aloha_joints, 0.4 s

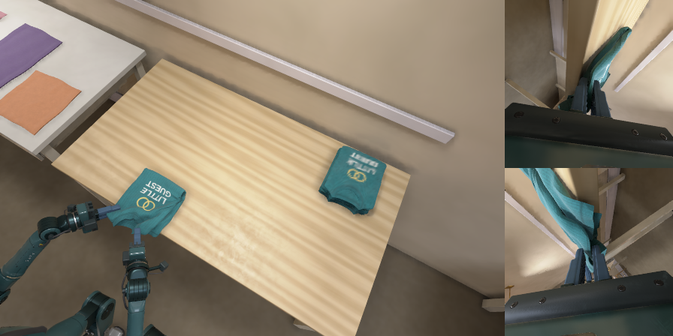R joints 4 2 -23 115 -151 51 83, 480 22 823, 67 67 -32, -42 -1 -91, 13. L joints 3 21 -9 118 -140 49 88, 515 146 823, 78 -50 -36, 42 1 91, 8. Torso joints 298. Base. Camera 428 -434 1844, 42 19 -89, 47 -88 3
[0.061, 0.361, -0.162, 2.056, -2.442, 0.853, 1.532, 0.07, 0.074, 0.027, -0.402, 2.007, -2.639, 0.887, 1.454, 0.12, 0.298, 0.000, 0.000, 0.000]

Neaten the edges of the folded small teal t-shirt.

[0.061, 0.361, -0.162, 2.056, -2.442, 0.853, 1.532, 0.07, 0.074, 0.027, -0.401, 2.010, -2.639, 0.890, 1.454, 0.06, 0.298, 0.000, 0.000, 0.000]
